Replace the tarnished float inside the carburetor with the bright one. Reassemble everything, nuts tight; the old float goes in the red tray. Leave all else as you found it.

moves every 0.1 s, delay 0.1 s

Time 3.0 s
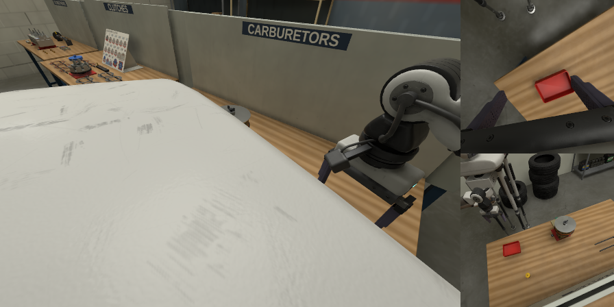C541 R556583304500600499450501587110e596545227 E560541

hold
E490502
E464506
E430511
E401516
E389518
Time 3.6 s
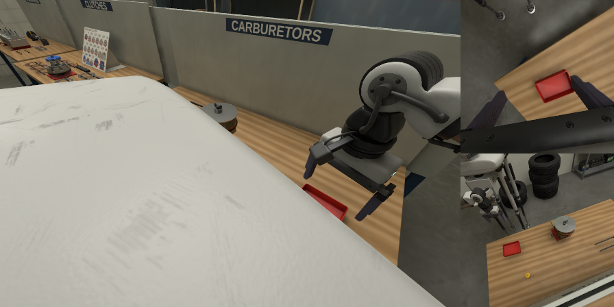C543 R544582313501600499437501578110e595545243 E551543

E398517
E427512
hold
hold
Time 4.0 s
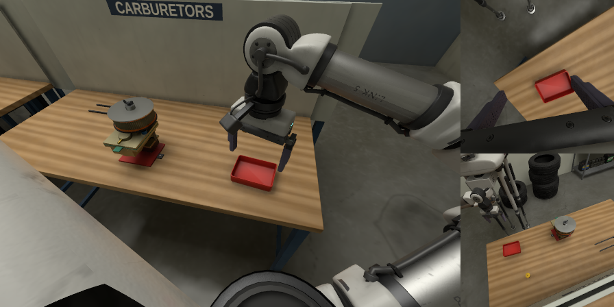C546 R511581325501600500413501550110e584543278 E529546

hold
hold
hold
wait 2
R500497500e500497500
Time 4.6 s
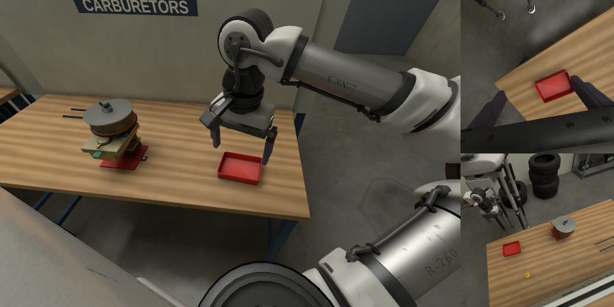C547 R505581326501600500410501544110e581543283 E526547

R500490500e500490500
R500481500e500482500
R500475500e499477500
R500474500e499476500
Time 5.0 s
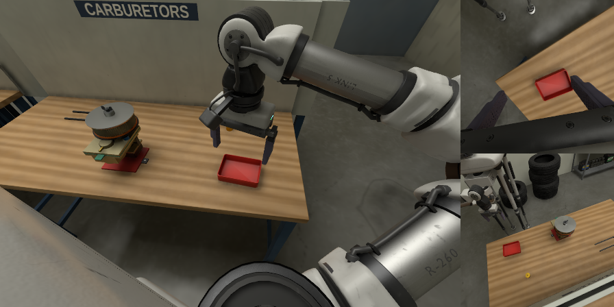C547 R505580326501600500410501544110e581544283 E526547

R500476500e499477500
R500478500e500478500
R500480500e500479500
R500484500e501481500
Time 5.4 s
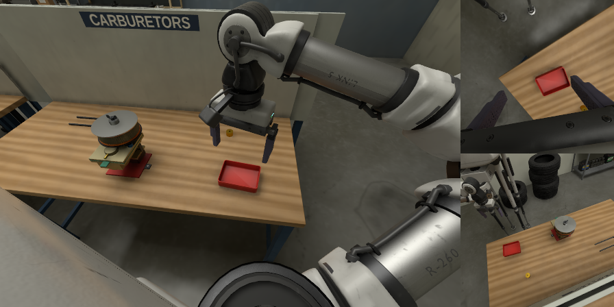C547 R505579326501600500410501544110e580543283 E526547

Re501489500
hold
hold
hold
